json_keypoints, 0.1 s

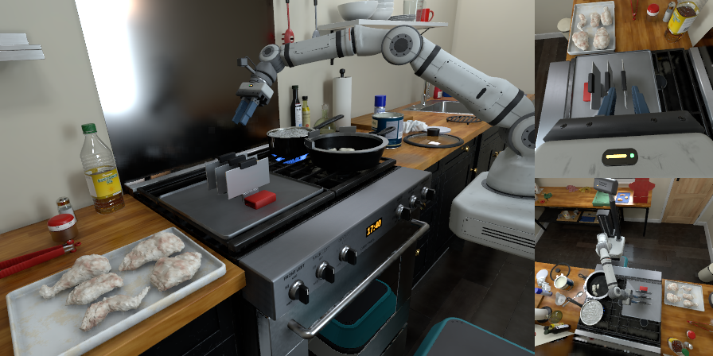R 699 448 1161, 2 67 -74, 100 -2 1, 28. Base. Camera -60 1055 1331, 69 -64 -35, -70 -71 -7
{"arm": {"points": [695.8, 367.1, 1250.2, 674.7, 448.4, 1161.2, 722.7, 447.3, 1161.7]}, "base": [0.0, 0.0, 0.000]}

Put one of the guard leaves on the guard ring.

{"arm": {"points": [695.5, 371.3, 1243.8, 674.5, 452.6, 1154.8, 722.4, 451.4, 1155.4]}}
